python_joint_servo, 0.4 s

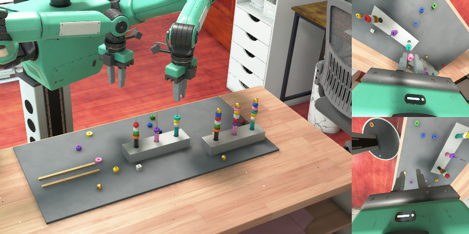R joints 128 27 -105 115 -58 80 -19, 444 -58 204, 0 1 -100, 99 17 0, 31. L joints 117 16 -106 78 -63 88 -112, 638 41 200, -1 0 -100, -19 98 0, 19. Torso joints 675. Camera 1613 -985 1035, -58 60 -54, 70 71 4
right.servo_j([2.230, 0.480, -1.826, 2.009, -1.016, 1.399, -0.338])
right.gripper.move(0.031)
left.servo_j([2.039, 0.288, -1.858, 1.363, -1.095, 1.533, -1.955])
left.gripper.move(0.019)
torso.move(0.675)

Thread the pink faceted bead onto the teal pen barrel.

right.servo_j([2.274, 0.462, -1.824, 2.060, -0.980, 1.369, -0.130])
left.servo_j([2.034, 0.271, -1.849, 1.346, -1.098, 1.535, -1.974])
left.gripper.move(0.016)
